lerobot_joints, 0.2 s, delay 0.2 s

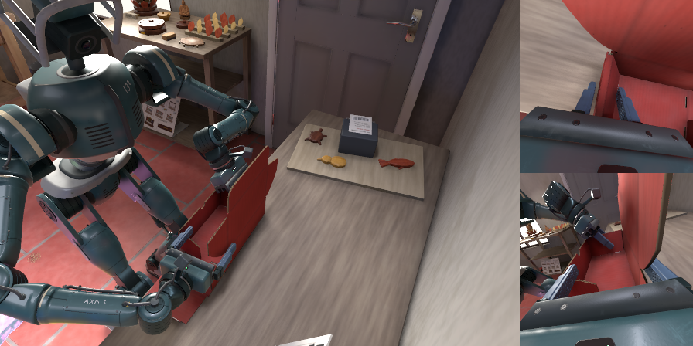R joints 58 46 -70 78 -23 66 -96, 491 -100 78, -12 99 -9, 99 12 -1, 107. L joints 58 30 -66 119 -147 100 -105, 478 89 39, 58 1 -82, 5 -100 3, 38. Torso joints 285. Base. Camera 843 -484 742, -37 65 -66, 86 51 2
{"right_j1.pos": 58.2, "right_j2.pos": 45.5, "right_j3.pos": -69.9, "right_j4.pos": 78.0, "right_j5.pos": -22.7, "right_j6.pos": 66.4, "right_j7.pos": -95.6, "right_grip.pos": 97, "left_j1.pos": 58.3, "left_j2.pos": 29.9, "left_j3.pos": -65.9, "left_j4.pos": 119.4, "left_j5.pos": -146.6, "left_j6.pos": 99.9, "left_j7.pos": -105.3, "left_grip.pos": 34, "t1.pos": 284.7, "forward.pos": 0.0, "left.pos": 0.0, "turn_left.pos": 0.0}

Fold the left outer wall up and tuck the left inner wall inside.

{"right_j1.pos": 57.8, "right_j2.pos": 45.2, "right_j3.pos": -70.0, "right_j4.pos": 77.3, "right_j5.pos": -23.0, "right_j6.pos": 66.6, "right_j7.pos": -96.6, "right_grip.pos": 97, "left_j1.pos": 61.2, "left_j2.pos": 32.0, "left_j3.pos": -69.4, "left_j4.pos": 119.3, "left_j5.pos": -144.5, "left_j6.pos": 98.9, "left_j7.pos": -103.3, "left_grip.pos": 21, "t1.pos": 283.7, "forward.pos": -0.1, "left.pos": 0.1, "turn_left.pos": 0.0}
